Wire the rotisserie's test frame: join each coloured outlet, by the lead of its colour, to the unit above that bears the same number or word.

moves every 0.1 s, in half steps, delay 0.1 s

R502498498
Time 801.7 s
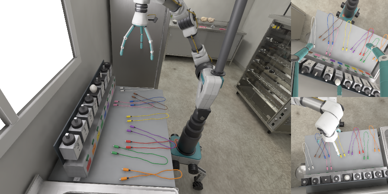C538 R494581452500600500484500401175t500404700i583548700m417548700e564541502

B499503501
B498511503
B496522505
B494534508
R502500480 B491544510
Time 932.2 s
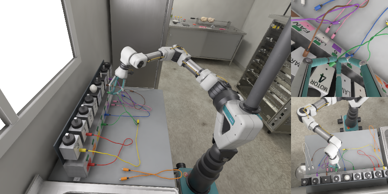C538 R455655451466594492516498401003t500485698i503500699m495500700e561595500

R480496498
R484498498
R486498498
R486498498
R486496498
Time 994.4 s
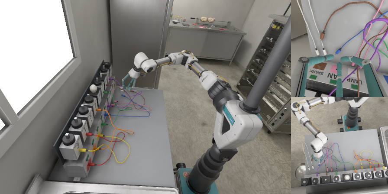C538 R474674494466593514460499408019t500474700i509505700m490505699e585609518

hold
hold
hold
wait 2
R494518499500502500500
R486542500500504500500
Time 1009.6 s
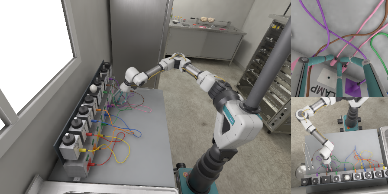C538 R459694474462593502492499400017t500474699i507505699m491505699e569612510

Ri506502502
Ri509503503
Ri510503503
R502504500t500503500i500499501m502499500
Rt500505500i498498501m504498500
Rt500505500m504498500
R502502502t500505500i498498501m504498500
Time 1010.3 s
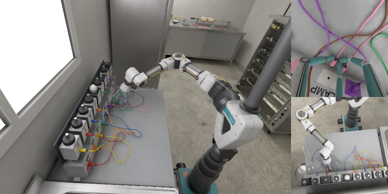C538 R459695474462593502492499400011t500477699i505504699m493504700e569612510

Rt500505500i498498501m505497500
R504502500t500505500i497498501
Rt500505500i497497500m502499499
Rt500499500i496497500
Rt500504499i496497498m509496497
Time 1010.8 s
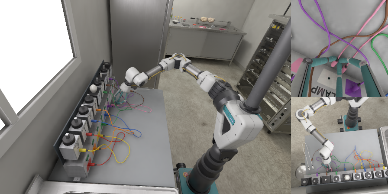C538 R459695474462592502492499400006t500483700i502502700m492504701e569613510

Rt500508497i491495495m515492494
R502500498t500512496i487492493m520490492
R507486495
R513468490m518490492
R524436477t500508498i488495495m515491493
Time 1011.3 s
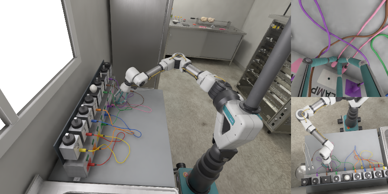C538 R459694474462593502492499400003t500485698i502500699m495503701e569612510

R532410464500498500500t500507498i490496496m513492494e517468506
R540390461
R545380469500496498500
R549380486500496498500
R547384507500494498500
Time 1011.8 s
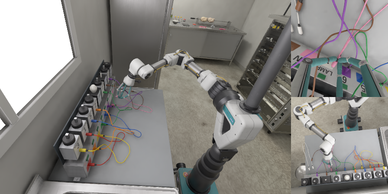C538 R466674468462593501494499400003t500484699i502500699m495503701e574606512

R543402541500494500500
R535424577500494500500e555494524
R526460604500494500500e557508526
R515490617e551514522
R506528610
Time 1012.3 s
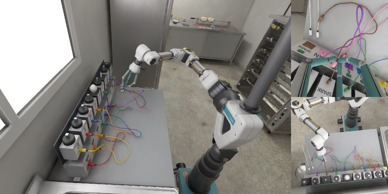C538 R474657481462593499498498400003t500484699i502500699m495503701e584603517

R498558593
R493588561
R485606532502500502500
R478608500502498504500
R470598481
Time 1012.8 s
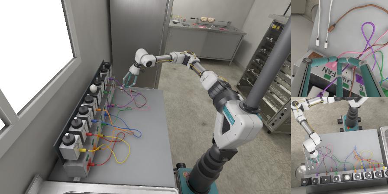C538 R472674498462593499499499400003t500484699i502500699m495503701e590610520

R467570478500498504500
R470544483e471506489
R481520492e485500494
Re494498497
hold
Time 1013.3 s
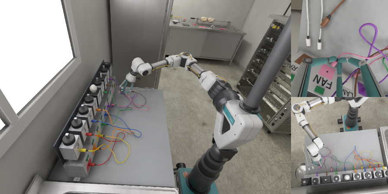C538 R466686495461592499500499400003t500484699i502500699m495503701e584612518

hold
R484498498500502504500t500508498i489495496m515492494
R464498498501504506500t500509498i488495495m515491493
R455498497501504506500m516491493
R460496499
R472496499
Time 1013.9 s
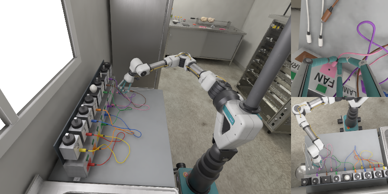C538 R461687495458591500498499400003t500485699i502500699m495503701e581612516

R480496498
R484496498
R486494498
R486494498
R484494498t500509497i487494494m516490492
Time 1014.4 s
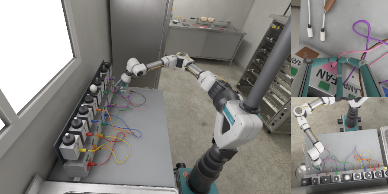C538 R455687495458591500498499400003t500485699i502500699m495504701e576612514

R477496493t500511496i485493493m517489491
R473496491t500512496i483492492m519488491e474492485
R475494491t500513496i482492491m520488490
R485494492
R497494494m517488491
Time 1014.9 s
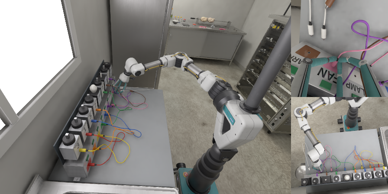C538 R453687495459591500497499400001t500485698i502499699m498503699e573611512

R510496497i482492492
R512496497
hold
Rt500511497i485495494m514489493
Rt500513496i484494493m516488491
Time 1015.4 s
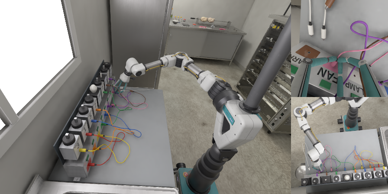C538 R453686495457591500498499400003t500484699i502498698m498504700e575611513

Ri484494493m516486491
Ri484494492
Rt500495500i502505500m494498500
Rt500496499i501507499m494498499
Ri502506500
Rt500495500i505505502m496499500
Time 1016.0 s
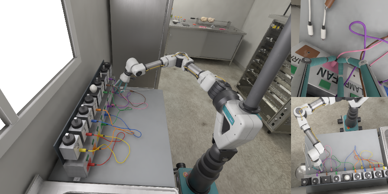C538 R454686495458591500498499400007t500480699i501499697m495506700e575611513

Rt500494501i507504502
Rt500495501i505502501
hold
Ri501500500
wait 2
R508486497
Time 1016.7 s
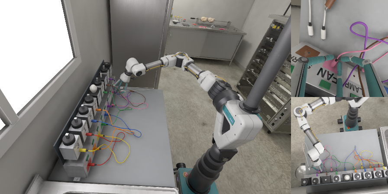C538 R454686495458591500498499400018t500474699i509505699m492505700e575611514

R516472498
R531452511500496500500
R546442529500492498500m499500500
R551452563500484496500
R549472591499476494500
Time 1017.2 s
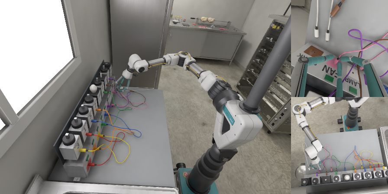C538 R459679498458591499501499400019t500474699i509505699m491505700e580610516

R536502609501472494500
R523524610501470494500e502504502
R512534591502476496500
R505528566502482498500
R504516536502490498500
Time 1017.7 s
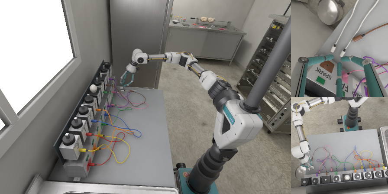C538 R465682520463592491521498402019t500474699i509505699m491505700e585611518

R502504516
hold
hold
hold
R504520500500498500500
R504540502500496500500
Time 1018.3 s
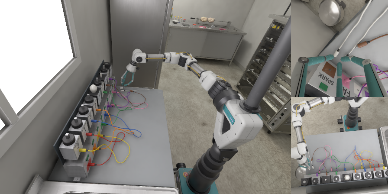C538 R465683523464593490523499403019t500474699i509505699m491505700e584612518

R504554504
R502548502
R502538498
R502526498
R502514498
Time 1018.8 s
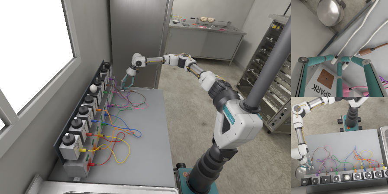C538 R465693524464593489525498403019t500474699i509505699m491505700e583615518

hold
Ri505501502
hold
Ri507500503
Rt500502501i501500502m503498500
R504502498t500504501i499498502m505497500
Rt500505500i498498501
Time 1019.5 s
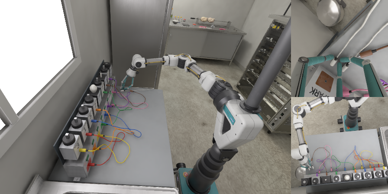C538 R465695524464593489525498403016t500474699i506504698m491505700e583615517

Rt500506500i497497501m505497500
R504502500t500506499
Rt500506500
Rt500503499i496497498m507497497
Rt500505498i491494496m513494494
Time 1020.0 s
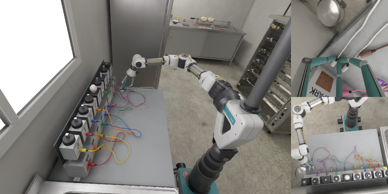C538 R465695524464593489525499403007t500481700i503502700m493503701e583615518

R502502498t500509496i487492493m518491491
Rm517491492
Rt500509497m517491492
R504498498
R510484497
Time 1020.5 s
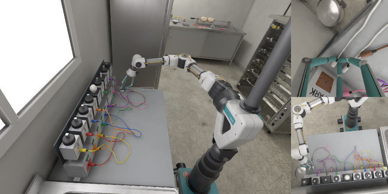C538 R465695524464593489525499403003t500483698i502499698m495503700e583615518

R517466494
R534440482500504500500t500507499i489496496m514492494
R551422466500510500500t500505499i491497497m512493495
R566418442500514500500
R571424419500514500500
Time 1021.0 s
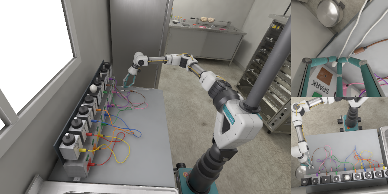C538 R470687522464593490523499403004t500483699i503499698m495503700e589614520

R567436402500514500500
R558446389500514500500t500507498i489497496m514492494
R540460377500514500500t500508498i488496495m515491493
R521474369498512498500t500509497i487495494m517490492
R501486365498512498500t500505499i491497497m512493495
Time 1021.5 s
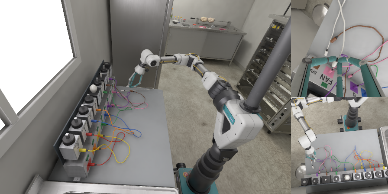C538 R483674502462592495512499401004t500483698i503499698m496503700e601615523

R485500369498514498500
R463518385500514500500
R447536405498512502500t500506498e420474473
R433556441i490497496e428480472
R429562474498502504500e437492473
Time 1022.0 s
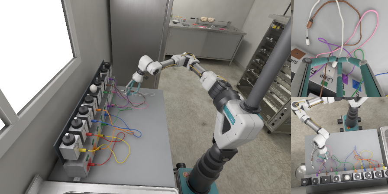C538 R479676476462593498502499400004t500483699i503499699m496503700e587612519

R441556495t500507498i489496496m514491494e456504481
R456540501500500504500t500506498i490497496m512492494e468508485
R476518499500500504500
R490504497
hold
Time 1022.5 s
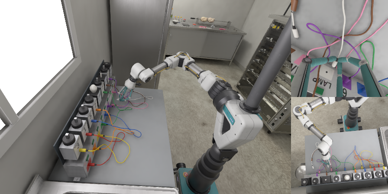C538 R466687472461592498500498400004t500483698i503499699m496503700e577611514

hold
hold
R480496498500514502500
R460496499500526502500
R451496497500524502500
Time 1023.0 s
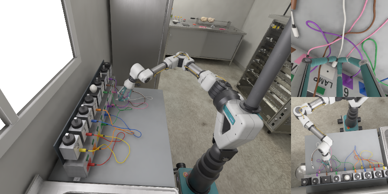C538 R464687473459591500496498400004t500483698i503499699m496503700e576611514

R458496499
R472494499
R480496498
R484496498
R484498500
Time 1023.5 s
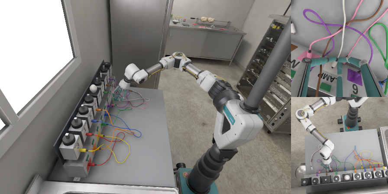C538 R456687473459591503488498401004t500483698i503499699m496503700e569610510

R486496500
R486496498
Rt500507498i488497496m513492494
Rt500509498i487496495m514491494
Rt500510497i485496494m515490493
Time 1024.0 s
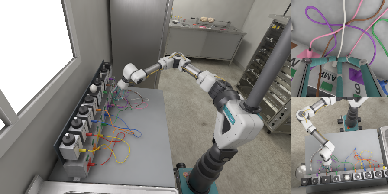C538 R453687473460591504488498401004t500483698i504498699m497503700e566611508

hold
hold
R493496495t500512497i483495493m517489492
R491494493t500513496i482494492m518489491
R485494492
R477494491
